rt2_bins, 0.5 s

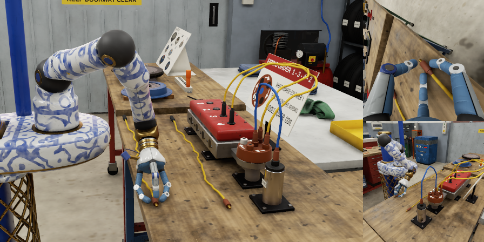R 335 -283 841, 0 -76 -65, 0 65 -76, 30, tips 0 -23 147, 20 11 146, -20 11 146. Base. Camera 150 -1378 1437, 22 92 -31, 97 -22 2

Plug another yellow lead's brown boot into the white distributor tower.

0 128 128 121 128 128 128 223 128 133 126 122 124 126 135 124 125 128 128 128
